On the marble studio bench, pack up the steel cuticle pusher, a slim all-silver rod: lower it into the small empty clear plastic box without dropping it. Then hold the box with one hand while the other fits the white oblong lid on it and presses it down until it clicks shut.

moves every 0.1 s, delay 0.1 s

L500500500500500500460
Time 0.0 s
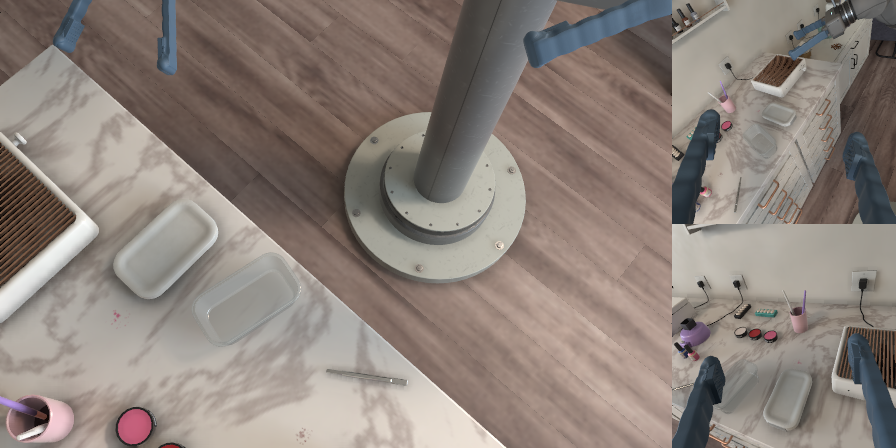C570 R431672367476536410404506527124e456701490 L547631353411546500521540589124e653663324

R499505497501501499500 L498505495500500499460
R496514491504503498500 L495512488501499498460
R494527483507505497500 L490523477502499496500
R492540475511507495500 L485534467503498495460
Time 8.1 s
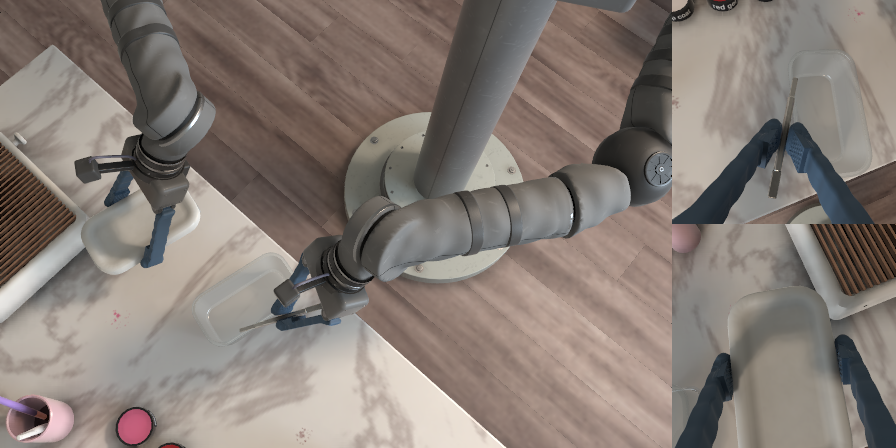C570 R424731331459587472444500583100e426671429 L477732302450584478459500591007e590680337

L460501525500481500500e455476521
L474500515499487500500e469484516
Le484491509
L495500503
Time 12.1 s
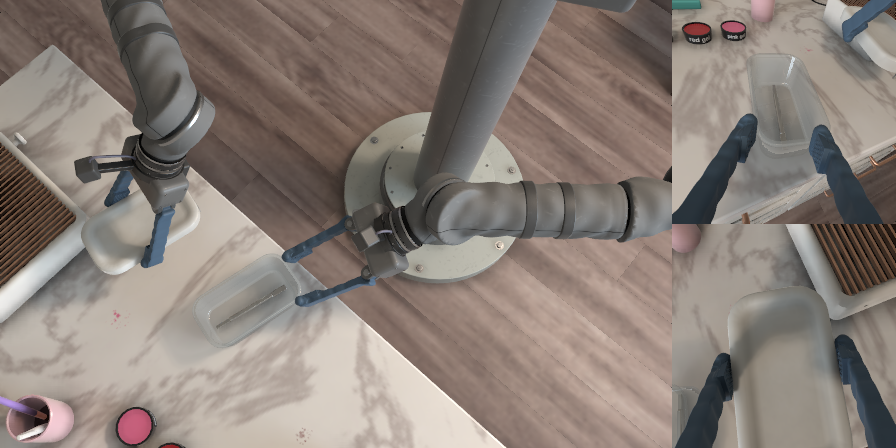C570 R424731331459587472444500583100e426671429 L487737315414547477474499596070e625699335

L508513503496506509540
L505508502498503505529
hold
hold
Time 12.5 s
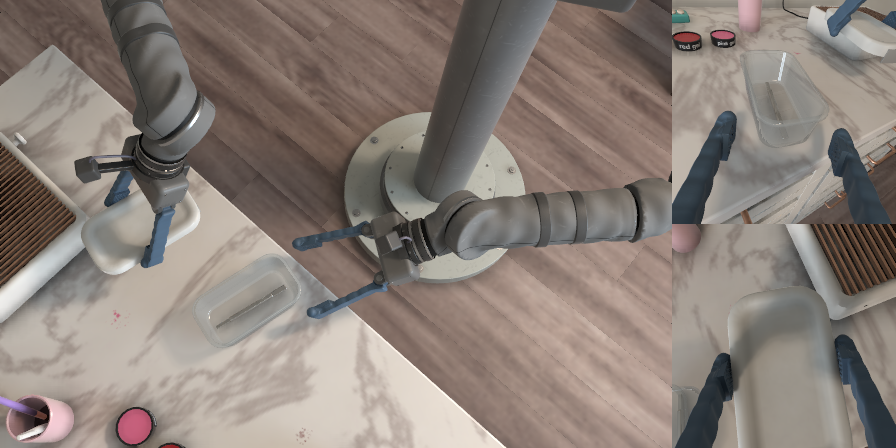C570 R424731331459587472444500583100e426671429 L489741315410539480479500598104e630705339

hold
hold
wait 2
L492506497e491504504
L484512495e481507507
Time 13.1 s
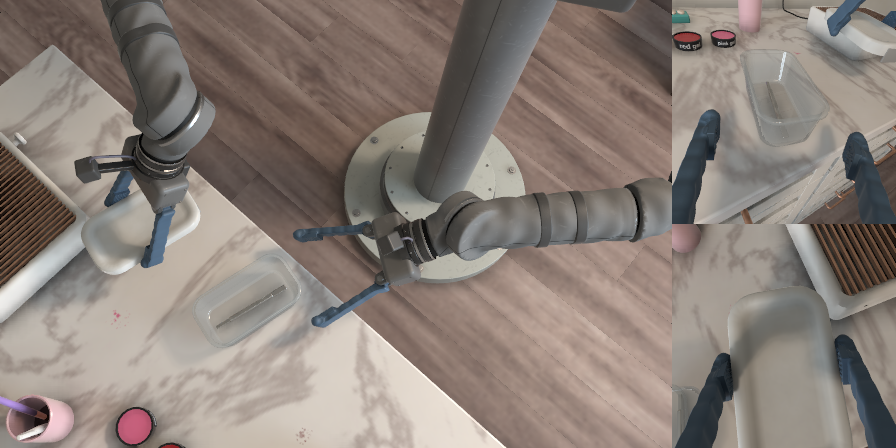C570 R424731331459587472444500583100e426671429 L489741315410539480479500598124e629705339

L473518492
L467521490
L466520490
L470517492500499500500
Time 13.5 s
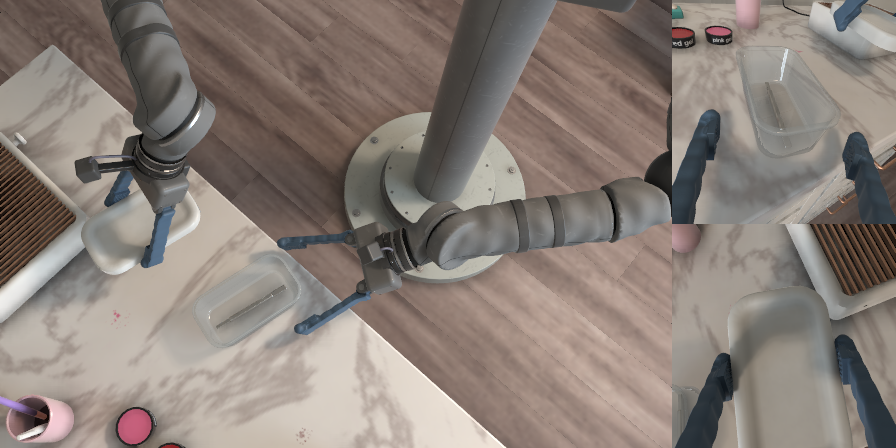C570 R424731331459587472444500583100e426671429 L479747313410539481479500598124e619706341

L480511495
hold
hold
hold
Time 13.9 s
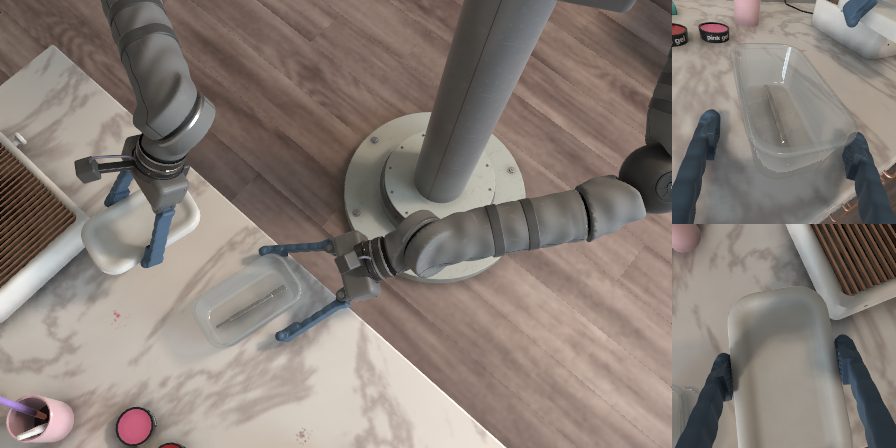C570 R424731331459587472444500583100e426671429 L475750311410539480478500598124e613706342

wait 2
L500500500500500500460
L500500500500500500460
L500500500500500500460
hold
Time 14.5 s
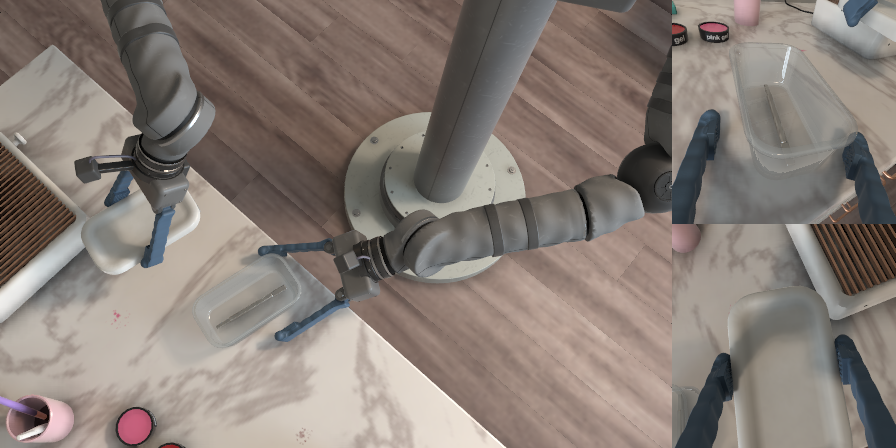C570 R424731331459587472444500583100e426671429 L474750311410539480478500598113e613706343

L500500500500500500465
hold
hold
hold
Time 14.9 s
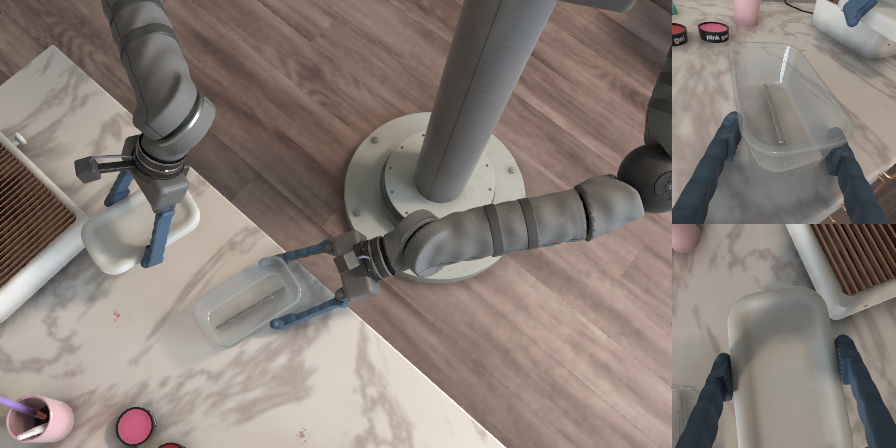C570 R424731331459587472444500583100e426671429 L474750311410539480478500598083e613706343

L500500499500500500492
hold
hold
hold
R510501493e501497489
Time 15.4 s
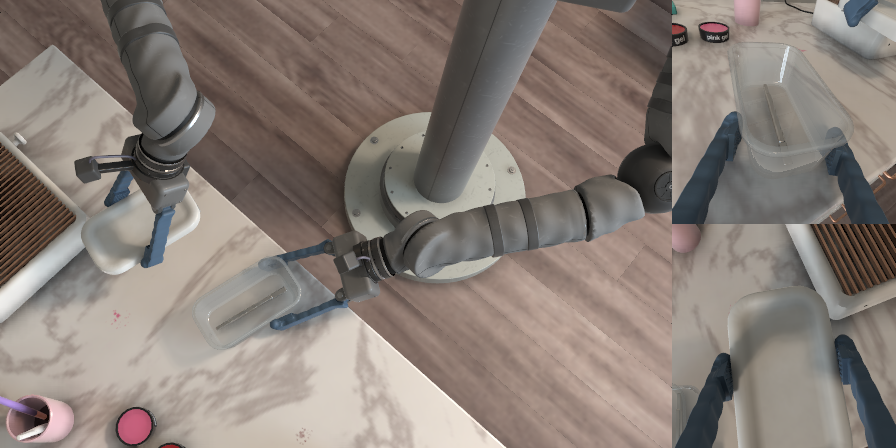C570 R424731331459587472444500583100e426671429 L474750311410539480478500598082e613706342

R522502485e503494477
R538503474e506490461
R549503467e510489448
R557504461e516489439
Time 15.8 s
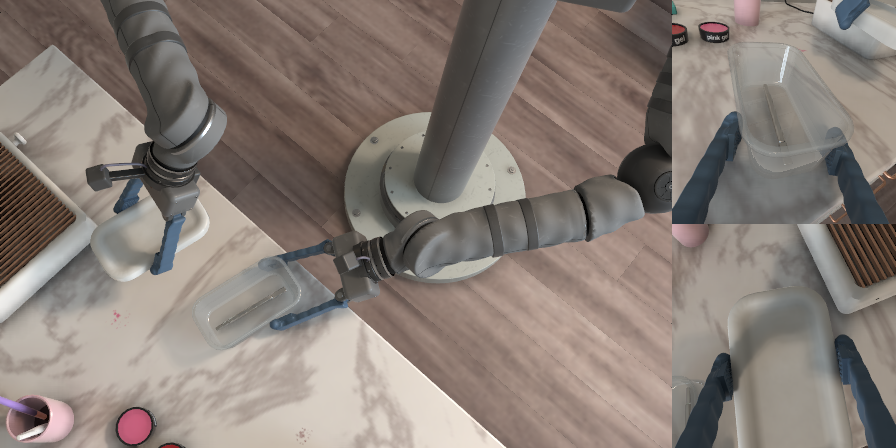C570 R431731326459587472444500583100e427669420 L474750311410539480478500598082e612706342

R561504458e521490435
R562504458e526492434
R561504458e530491436
R555503463e530487443
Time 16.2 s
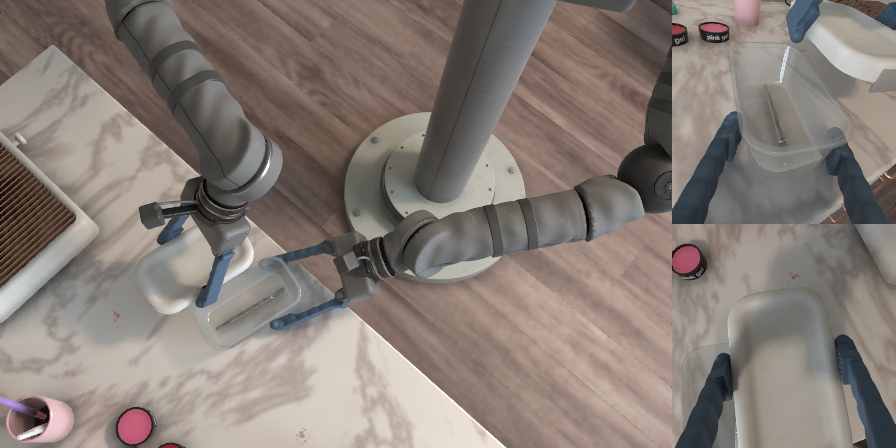C570 R450733313458587472444500583100e434666400 L474750311410539480478500598082e612706342

R546503469e527484452
R530501480e519487469
hold
R506500496500500499500
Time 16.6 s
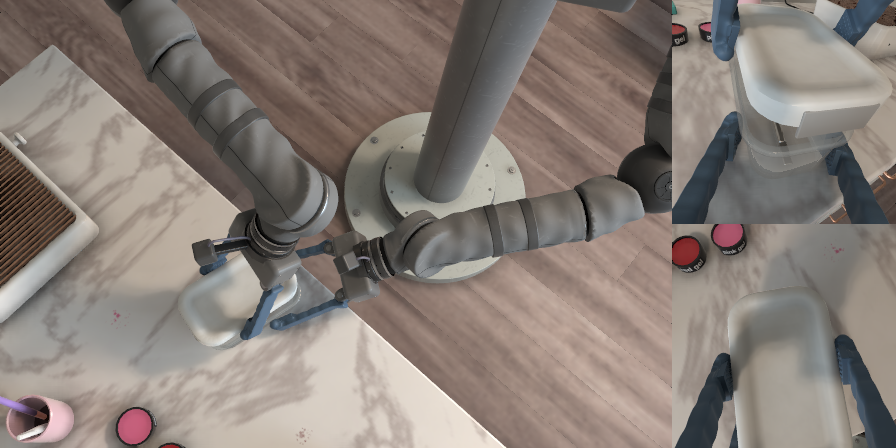C570 R463734304458586472444500583100e441662387 L474750311410539480478500598082e612706342

hold
hold
hold
R500502501498500500500
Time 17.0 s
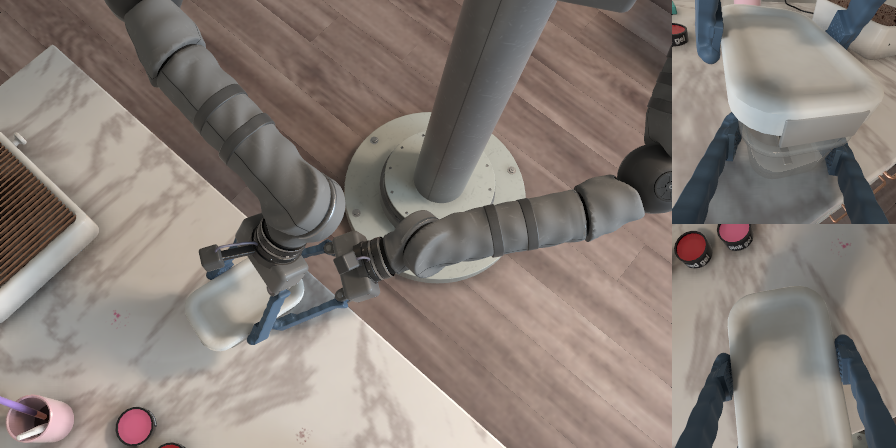C570 R464734303459587472444500583100e441662387 L474750311410539480478500598082e612706342

R500504502497500501500e498498503
R500506503495501501500e496498504
R500508503494501501500e496498505
R501510503494500500500e496499505
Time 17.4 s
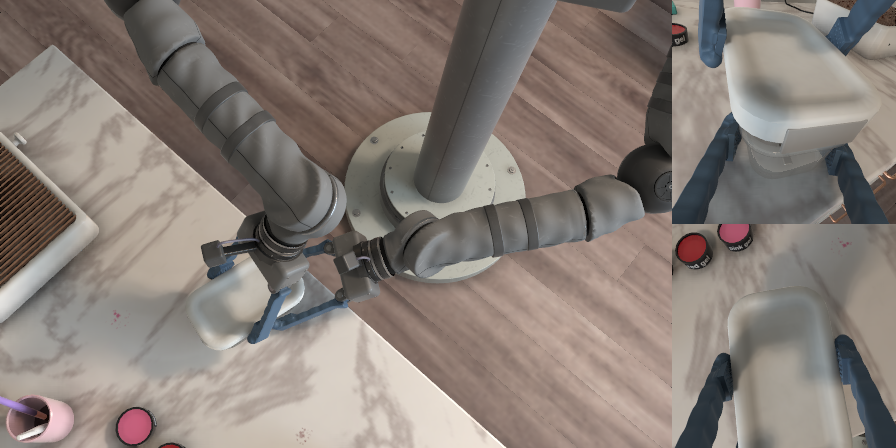C570 R464735304458585469445503583100e441661388 L474750311410539480478500598082e612706342

R500511502e497499503
R501509501e500498500
R501508499499500500500e502496497
R502506498501500500500e504495493
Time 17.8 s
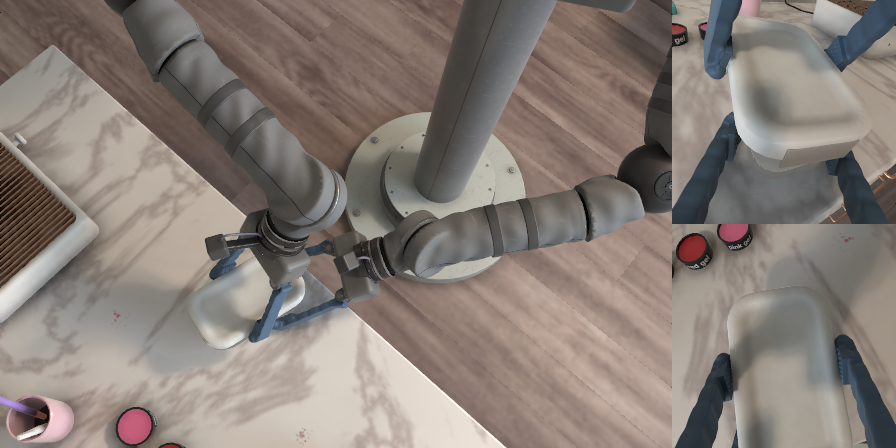C570 R464738305457584465445506583100e440661389 L474750311410539480478500598082e612706342

R501505497502500501500e506493491
R501504497504500501500e507492489
R500504497504500502500e508491488
R499504498504500501500e507491490
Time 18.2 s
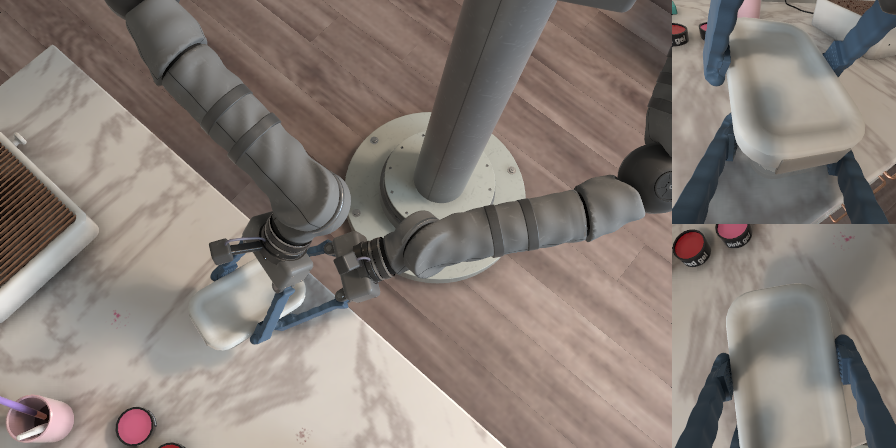C570 R464739304456584468444503583100e442658386 L475750311410539480478500598082e613706342

R498505498503501500500e505493493
R497507498503500498500e503494495
R498507499502500498500e502496497
R498506499501500498500e501498498
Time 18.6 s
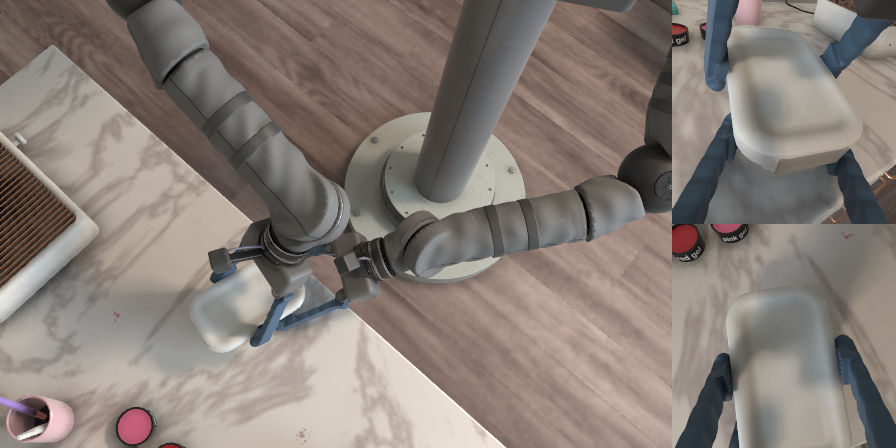C570 R464740304456585471445500583100e443656384 L475750311410539480478500598082e612706342

R499507500501500498500
R499507500501500498500
hold
hold
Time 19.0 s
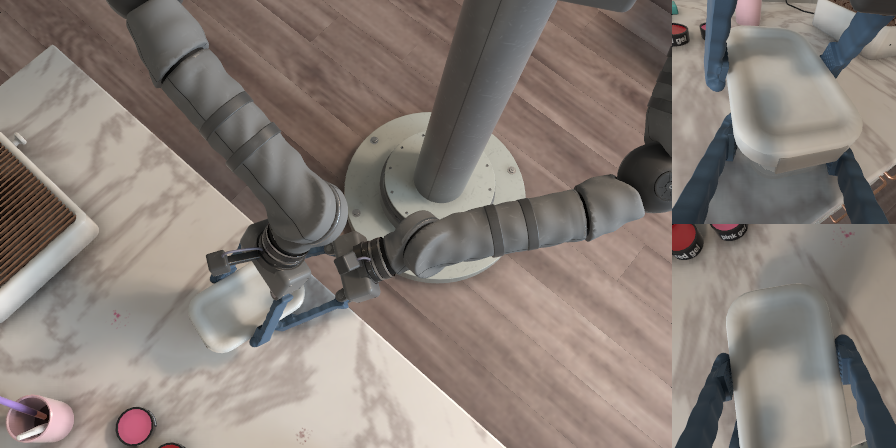C570 R464740304457586472445499583100e444655383 L475750311410539480478500598082e612706342

hold
R499505500
R498503500
R498500500
R498499501
R498498501
hold
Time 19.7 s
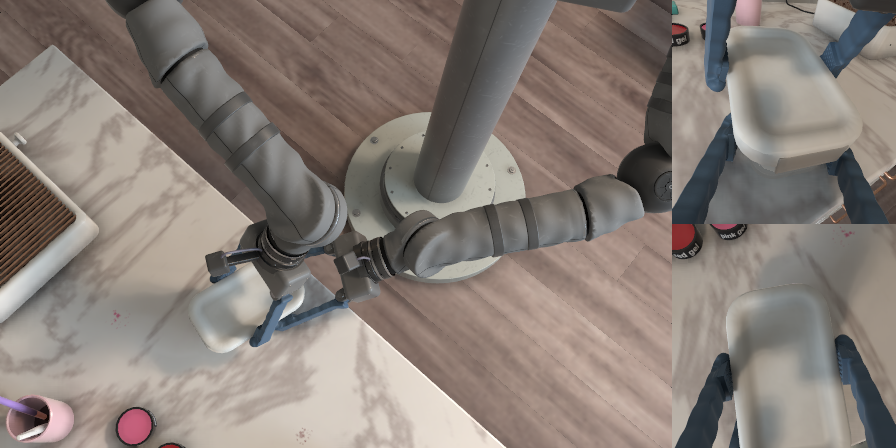C570 R464740304458586472445500583100e443655384 L474750311410539480478500597082e612706343

hold
hold
hold
R500500499501500499500
